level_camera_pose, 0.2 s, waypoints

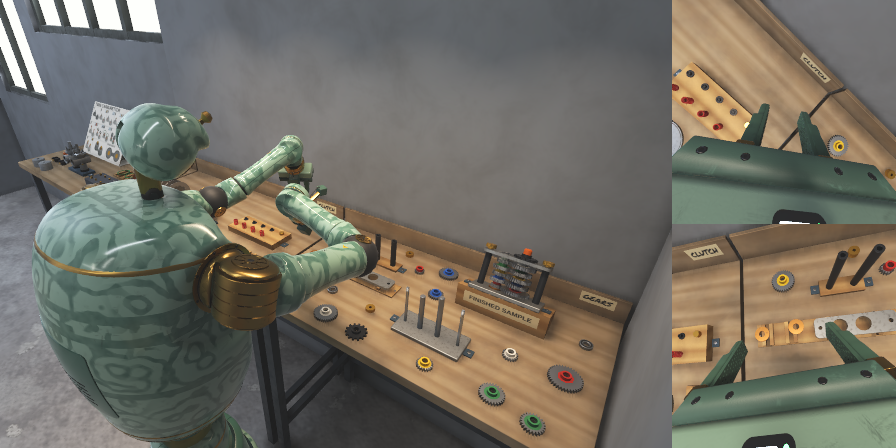R -56 651 1104, 33 78 52, 85 0 -53, 110. L -138 609 1335, 5 87 49, 99 0 -12, 41. Base. Camera 1648, -1 49 87, 100 2 0
R486663526533578552585500447110 L465652584505587549599500488041 B500500500

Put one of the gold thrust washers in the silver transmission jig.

R486667526533578552585500447110 L465657584506587549599500489041
